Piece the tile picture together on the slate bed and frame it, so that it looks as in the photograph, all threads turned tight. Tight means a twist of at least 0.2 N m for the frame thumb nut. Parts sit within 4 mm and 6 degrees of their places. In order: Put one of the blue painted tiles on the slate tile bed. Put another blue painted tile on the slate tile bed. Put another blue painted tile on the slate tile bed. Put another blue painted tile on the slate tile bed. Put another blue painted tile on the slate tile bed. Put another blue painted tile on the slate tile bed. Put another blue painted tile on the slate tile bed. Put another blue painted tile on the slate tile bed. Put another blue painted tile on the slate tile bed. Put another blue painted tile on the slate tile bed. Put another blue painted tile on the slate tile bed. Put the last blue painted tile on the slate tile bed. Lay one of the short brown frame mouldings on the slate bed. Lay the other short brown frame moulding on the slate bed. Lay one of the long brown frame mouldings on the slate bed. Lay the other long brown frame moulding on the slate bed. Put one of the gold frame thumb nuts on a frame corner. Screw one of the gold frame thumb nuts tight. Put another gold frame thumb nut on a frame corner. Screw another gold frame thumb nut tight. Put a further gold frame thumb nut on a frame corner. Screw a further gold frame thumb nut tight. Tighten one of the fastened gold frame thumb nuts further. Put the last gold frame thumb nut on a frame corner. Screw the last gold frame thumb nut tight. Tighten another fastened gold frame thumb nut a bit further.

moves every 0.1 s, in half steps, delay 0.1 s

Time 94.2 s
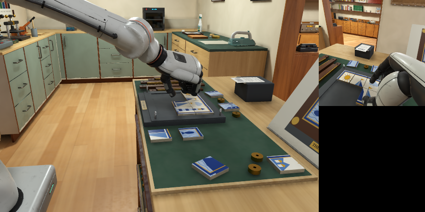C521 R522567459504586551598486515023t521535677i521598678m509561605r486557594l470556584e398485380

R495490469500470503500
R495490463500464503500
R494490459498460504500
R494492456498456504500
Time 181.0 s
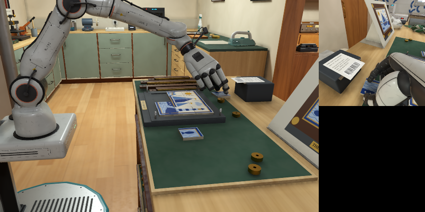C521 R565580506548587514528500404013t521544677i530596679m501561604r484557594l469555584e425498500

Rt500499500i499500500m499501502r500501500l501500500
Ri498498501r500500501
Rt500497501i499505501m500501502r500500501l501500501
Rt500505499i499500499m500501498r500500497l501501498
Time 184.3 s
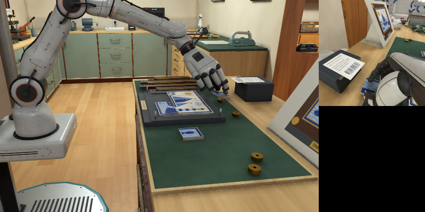C521 R565579506548587514528500404013t522544676i528599679m501560603r485557594l469556585e425498500

R497490500t502522494i501482494m500501498r500500496l501501496
R499482499t503526491i502476492m500500496r500500496
R499468499t501517493i501482494m500499495r500500496l502501496
R497456497t500507497m500500495r500501496l501501497
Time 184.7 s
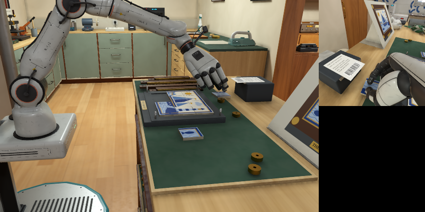C521 R565577506548587514528500404000t524566670i530581673m501560599r485557590l469557581e424498500

R497444497t500498501i499501501m500500495r500501496l501501497
R499442499t499491504i497507503m500500495r500501496l500501497
R499462499t498477506i496518505m499502509r500499507l501498506
Ri496512504m499502512
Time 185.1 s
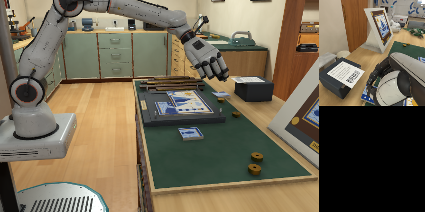C521 R565566506548587514528500404000t523560672i528586675m502560594r485558585l469558577e422497500

Rt499487503
Ri498493500
Rt501506499i499496498m500502502
Rt502517496i500486496m500502499r499501497l501501497
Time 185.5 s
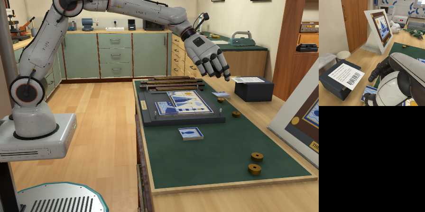C521 R565566506548587514528500404016t521543676i527600679m501559602r485556593l470555584e422497500

Rt503526492i502476493m500501497r499500496l501500496
Rt502522492i502477493m500499495r500500496l501501496
Rt501512495i501485495m500500495r500501496l501501496
Rt500503499i499495498m500500495r500501496
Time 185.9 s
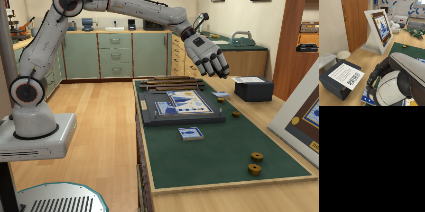C521 R565565506548587514528500404000t524566670i530581674m501560598r484557590l469556581e422497500

Rt499495502i497503501m500500495r500501496l501501497
Rt499488504i497509503m500500495r500501496l501501497
Rt498478506i496515505m499502512r500500508l501498507
R490498496t499475505i499514504m498502511r500499506l501498505
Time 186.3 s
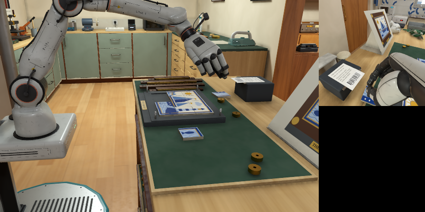C521 R565565506548587514528500404000t522558673i528587676m502560592r485558584l469558576e422497500

R476500487t499481502i499510501m499502509
R469506480i499502500m500502504r499500503l501500502
R475520482m500500503
R486524491m500500502r499500502
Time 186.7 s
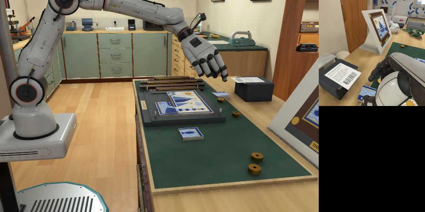C521 R561566504548587514528500404024t521536676i528602679m501560602r485557592l469556582e419495498

R493514496l501500501
hold
hold
hold
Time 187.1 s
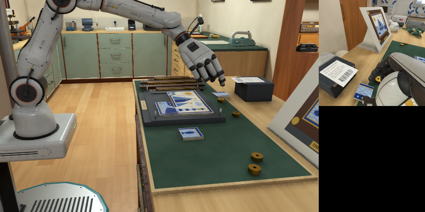C521 R560570503548587514528500404025t521534676i528603679m501560603r484557594l469556585e418494498

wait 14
Rm499501501
hold
hold
hold
hold
hold
hold
Rt500496500i499501499
Rt500491501i501507500
Rt500486501i501512500
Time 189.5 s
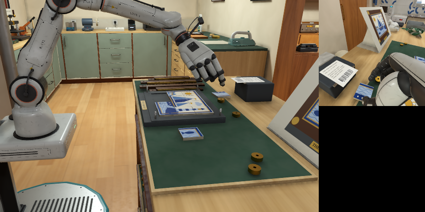C521 R560570503548587514528500404028t521532676i528604679m500560603r484557594l469556585e418494498

Rt500484500i500515500m500501501
Rt500483500i499516500m500501501
Rt500482500i498516500m500501501
Rt501482500i496516500m500501501
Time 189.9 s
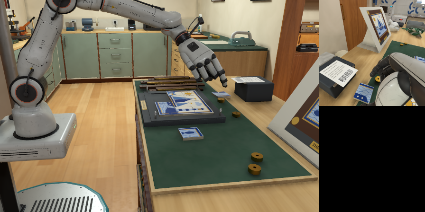C521 R560570503548587514528500404059t521512677i528624679m500561604r484557594l469556585e418494498

Rt500482500i497513500m500501501
Rt501487500i499515498m500501501
Rt500488498i499512497
hold
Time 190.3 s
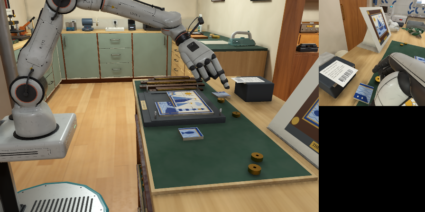C521 R560570503548587514528500404092t521490677i526645678m501561604r484557594l469556585e418494498

hold
R499484499i498501499
R499468499t500499500
R499458499
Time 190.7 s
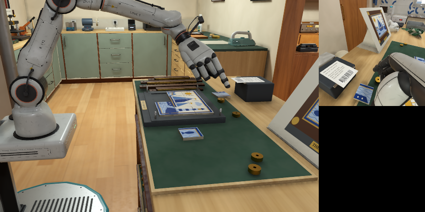C521 R560566503548587514528500404098t521484675i525647677m500561604r484557594l469556585e417494498

R497462500i498503499
R499478499
R499492499
hold
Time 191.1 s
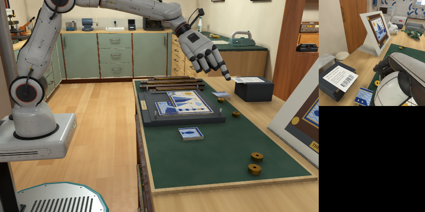C521 R560561503548587514528500404100t521484675i524649676m501562604r484557594l469556585e416494498

hold
Rm498500501
Ri500499500m498500505r500500501
Ri503500500m499504527r500497516l502497507
Ri504500500m499533559r499510552l502500536
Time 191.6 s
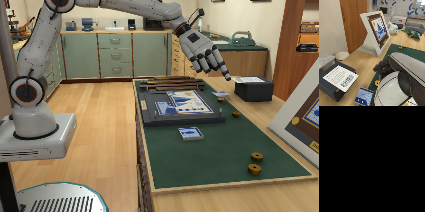C521 R560561503548587514528500404099t521484675i525648677m501560607r484556595l469556585e417494498

Ri504501500m500569566r497562574l497533564
Ri500498501m498584545r496585557l487580554
Rm494548512r498568522l489586521
Ri501501500m499525500r502532501l495550497
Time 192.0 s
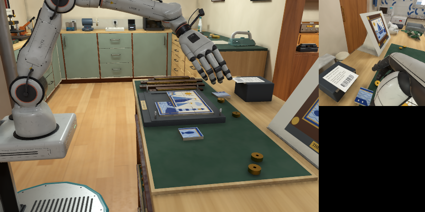C521 R560561503548587514528500404136t521484675i530649677m501638679r481633675l460627654e417494498

Rm501511499r501517497l502516494
Rl501507496
Ri498501500m502493500r500504499
Ri495502499m502458493r500473500l500493503
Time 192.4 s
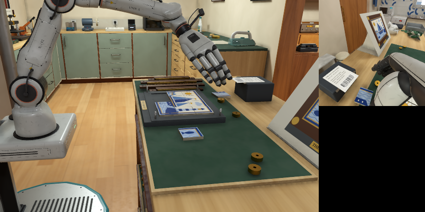C521 R560561503548587514528500404136t521484675i530648677m502647678r482649672l461644647e417494498

Ri493501499m503426464r502427481l503454506
Ri493500499m504430441r504414438l509417478
Rm509462442r504444430l509426439
Rm502489467r502483451l505464438
